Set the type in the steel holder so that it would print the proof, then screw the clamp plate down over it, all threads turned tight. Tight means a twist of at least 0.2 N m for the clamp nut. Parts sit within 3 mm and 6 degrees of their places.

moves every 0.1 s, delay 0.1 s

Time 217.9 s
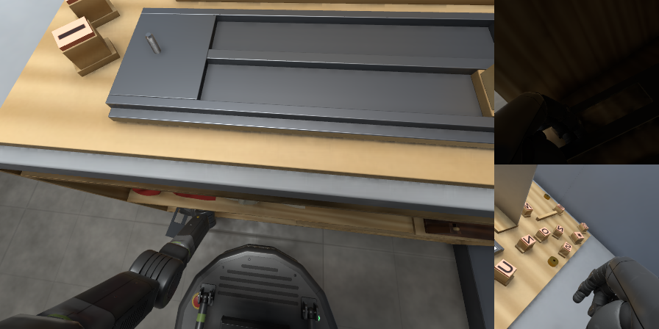C571 R600507265496598520488480597025t515519625i515574625m506543574r490540566l478539560e635534217 L424729285493597525596513475022t515472624i524434626m506436625r490460566l479461559e442620225 E507542

Lt500497500i500498500m500505500
Lt500497500m500505500
Lt500497500m500501500
Lt499496500
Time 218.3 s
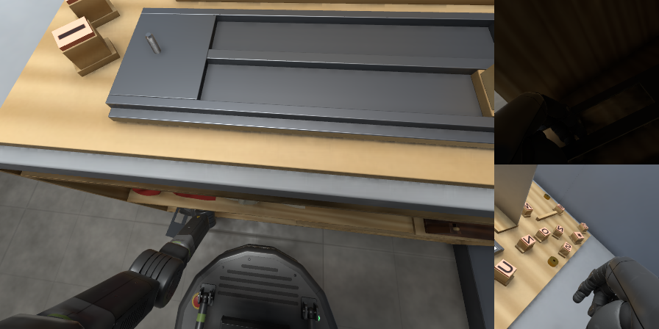C571 R600507265496598520488480597025t515519625i515574625m506543574r490540566l478539560e635534217 L424729285494597525596513475017t516468624i524432625m506441626r490460566l479461559e442620225 E507542

hold
Lt499497500
Lt500497500
Lt500496500
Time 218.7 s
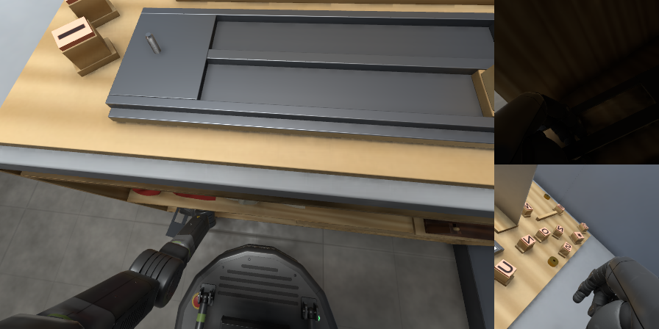C571 R600507265496598520488480597025t515519625i515574625m506543574r490540566l478539560e635534217 L424729285493597525596513475013t515464624i524432625m506440626r490460566l479461559e443620225 E507542

Lt500501500m500501500
Lt501488495i499507498m500508496r500500499l500500499
Lt503475488i498514496m499514493r500500497l500500497
Lt505467482i498517494m499517490
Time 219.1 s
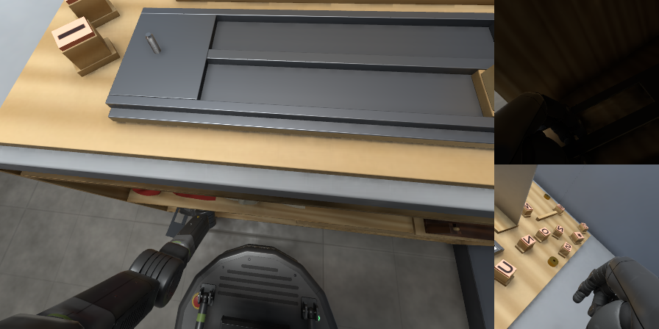C571 R600507265496598520488480597025t515519625i515574625m506543574r490540566l478539560e635534217 L424729285493597525596513475010t515462624i524434625m506441625r490460566l479461559e443620225 E507542

Lt504473486i498515495m499512494r500500497l501500497
Lt502481490r500500497
Lt501482490i498512496m499508497l501499498
Lt501481489i498513495r500500497l500500498
